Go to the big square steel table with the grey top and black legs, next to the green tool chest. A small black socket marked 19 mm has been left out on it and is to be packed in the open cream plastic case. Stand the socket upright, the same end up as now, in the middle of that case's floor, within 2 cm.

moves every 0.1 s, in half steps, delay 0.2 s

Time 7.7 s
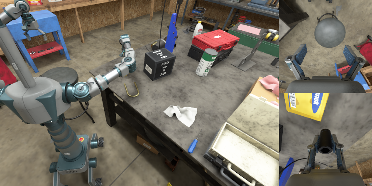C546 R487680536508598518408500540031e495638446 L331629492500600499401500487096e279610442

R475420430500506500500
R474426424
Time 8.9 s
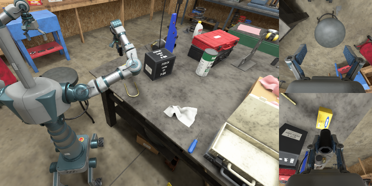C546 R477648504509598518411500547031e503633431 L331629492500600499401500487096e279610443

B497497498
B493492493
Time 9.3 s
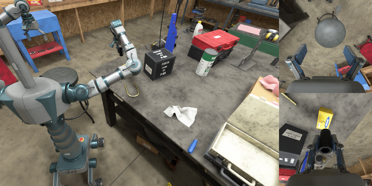C546 R478647502510598518412500547031e505633428 L332629492500600499401500488096e281610442

B476476480
B471471475
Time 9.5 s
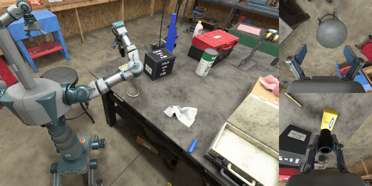C546 R483647498510598517413500549031e508633425 L336629490500600499401500490096e284610442

B467467471
B462463467
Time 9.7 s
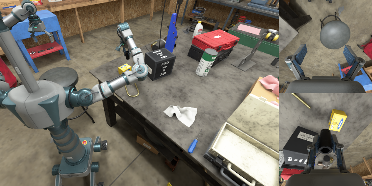C546 R494647489511598517414500552031e515633417 L347629486500600499400500493096e291610440

B458460464
B455457461
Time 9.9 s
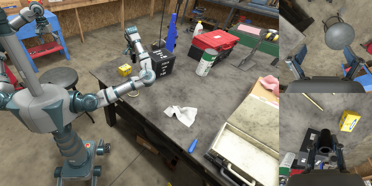C546 R511648474511598517418500557031e530633397 L365629479500600499400500499096e309610436

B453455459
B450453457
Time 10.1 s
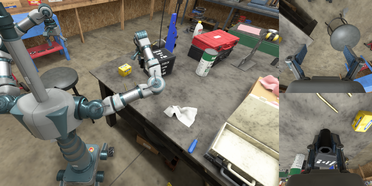C546 R527648457512598516421500561031e541633380 L381629471500600499400500505096e322610431

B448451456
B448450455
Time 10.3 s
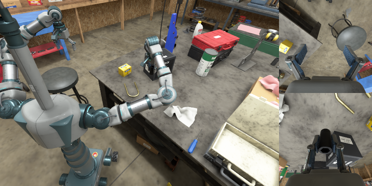C546 R544648438513598515425500566030e552633360 L399629461499600499401500511096e337610425

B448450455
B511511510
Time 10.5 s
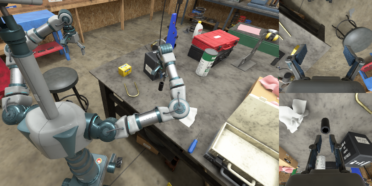C546 R556647422514598515428500570010e558633349 L413629452499600499401499516096e345610421

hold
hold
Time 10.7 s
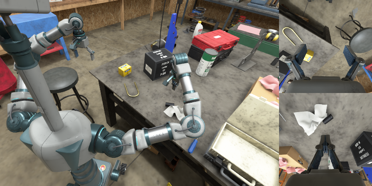C546 R571648401514598514433499574000e568633327 L429629439499600499402499521096e361610413

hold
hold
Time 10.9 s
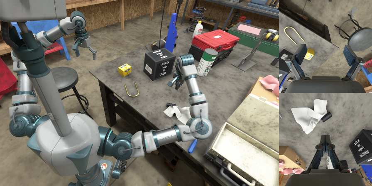C546 R571650411511598517430496571000e568632336 L429626443496600502402496518096e357610415

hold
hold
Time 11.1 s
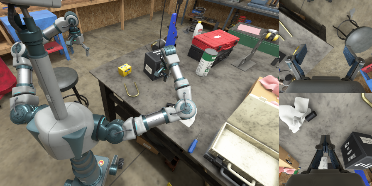C546 R552649428515598512428502569000e560630346 L408632459500600497401501515096e345612419

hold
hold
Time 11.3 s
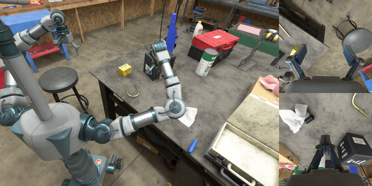C546 R546643422517597515428502569000e558631346 L402628452503600500401503515096e343611420

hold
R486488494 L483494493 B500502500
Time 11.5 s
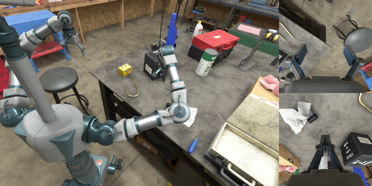C546 R556648422514598514428500570000e560633344 L413629452499600499401500516096e349610420

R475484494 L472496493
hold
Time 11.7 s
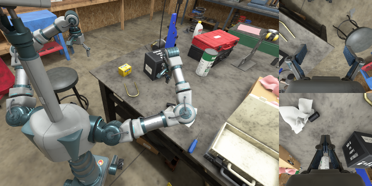C546 R560649422513598514429499570000e562633344 L417629452498600499401498516096e351610420

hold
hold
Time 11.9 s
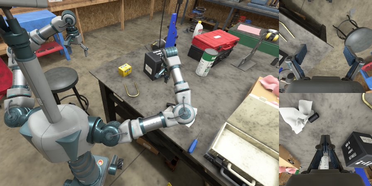C546 R557648421514598515428499570000e561633344 L413629452499600500401499516096e349610419

R510520493501516497540
R511540490502530495540
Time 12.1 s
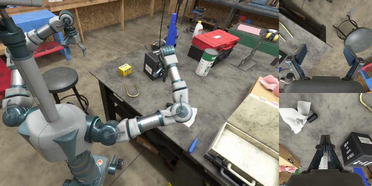C546 R555648422514598514428500570000e560633344 L411629453500600499401500516096e348610420

R507546492502534495540
R505544496502534495537
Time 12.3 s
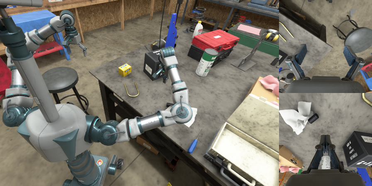C546 R556651421517598513434501575004e561633344 L412629452500600499401500516096e349610420

R500544496503536492500
R499542494503536492500
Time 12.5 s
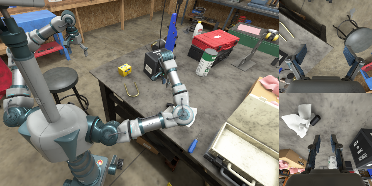C546 R558658421521597511447502585046e562636343 L413629452499600499401499516096e349610420

R501542493503534492500
R504544494502534495500
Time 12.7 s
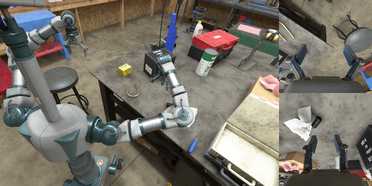C546 R558663421526596509459502591048e562638342 L413629452499600499401500516096e349610420

R504546494502536495500
R504544494503536492500
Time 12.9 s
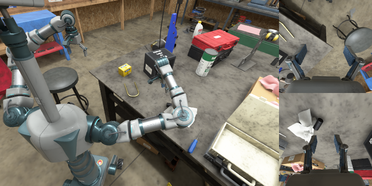C546 R559668420529596506472503596048e562640342 L412629452500600499401500516096e349610420

R504544494503534492500
R504544494502534495500e499500507
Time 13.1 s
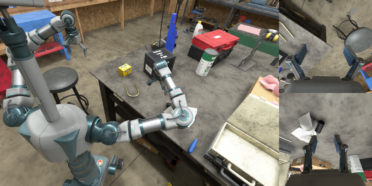C546 R559672420531595503482503598048e563640343 L413629452499600499401500516096e349610420

R504542494502534495500e498498510
R504542494503534492500
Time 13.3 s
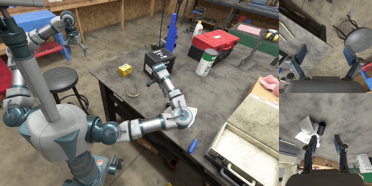C546 R560677419534594500495502600048e563641343 L413629452499600499401500516096e349610420

R504546494501530493500
R504542494502522495500
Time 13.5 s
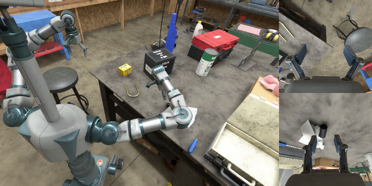C546 R561684419536593495511501599048e563642344 L413629452499600499401500516096e349610420

R502524495501512497500
hold
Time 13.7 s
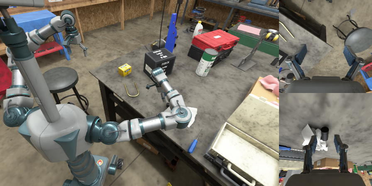C546 R562688419537592492519501598048e563642345 L413629452499600499401500516096e349610420

hold
hold
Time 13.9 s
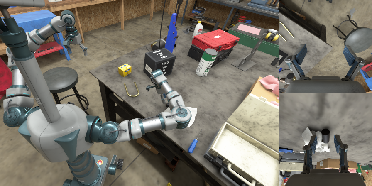C546 R562690418538592491522501597048e563643345 L413629452499600499401500516096e349610420

hold
R509516496
R519536493
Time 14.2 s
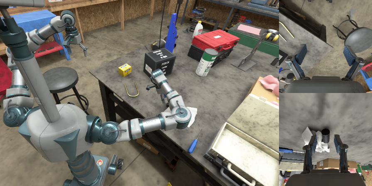C546 R562690418538592491522501598048e563643345 L413629452499600499401500516096e349610420

R525546492503500501500
R523542493
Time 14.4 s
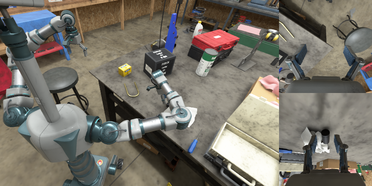C546 R564694418538592491522501598048e563645344 L413629452499600499401500516096e349610420

R519534493
R513524496501500497460
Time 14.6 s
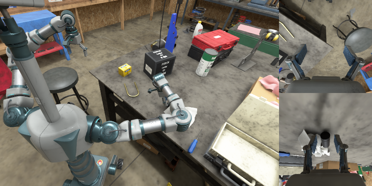C546 R566698418537592492522500598048e563646344 L413629452499600499401500516096e349610420

R507514497499500498460
R503506496500500500460
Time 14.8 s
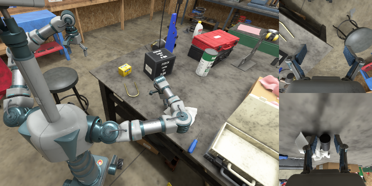C546 R569702417538592492522500597048e564648342 L413629452499600499401500516096e349610420

R499498498500500500460
R498498496500500500500
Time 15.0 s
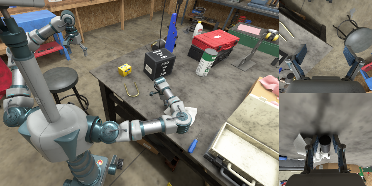C546 R569703417538592491522500598032e564648342 L413629452499600499401500516096e349610420

hold
hold
hold
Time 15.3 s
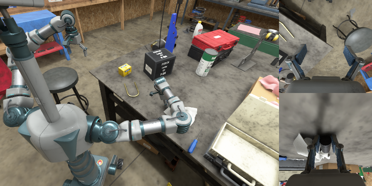C546 R569703417538592492522500598031e564648342 L413629452499600499401500516096e349610420

hold
R486484513500502500500
R474472533500504500500
R459468553500506500500
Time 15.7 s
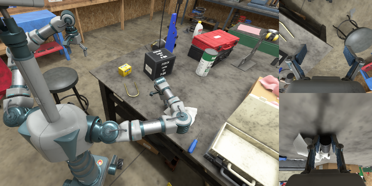C546 R569703417538592492522500598031e564648342 L413629452499600499401500516096e349610420

R451474564502508499500
R451484564501508497500e470470581
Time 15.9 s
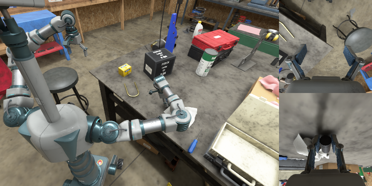C546 R567701420537592491524500597031e563646346 L413629452499600499401499516096e349610420

R456494557501506497500
R464502549502506499500
